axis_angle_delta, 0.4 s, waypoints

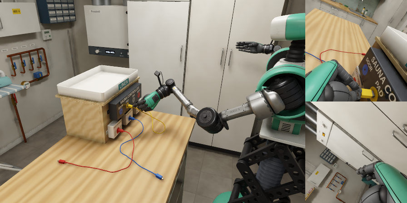R 302 -506 1284, 85 53 -1, 53 -85 -1, 96, tips 15 -12 123, 21 106 124, 4 106 125, -13 107 122, -28 104 102. L 666 236 1037, 83 24 -51, 30 -95 5, 0, tips 10 -44 124, 17 -51 125, 7 -45 63, -10 -43 56, -22 -42 51. Base. Camera 67 1062 1540, 46 -78 -43, -86 -52 1

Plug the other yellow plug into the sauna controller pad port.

right position: 0.0 0.0 0.0; rotation: 0.29 0.96 0.01 0.1
left position: 0.3 -0.3 0.1; rotation: -0.19 -0.49 -0.85 0.7; thumb: 0.6 -2.1 -0.9; index: 0.4 2.4 -1.1; ring: 0.0 -0.1 -0.1; little: 0.0 0.0 0.0
base: 0.0 0.0 0.0
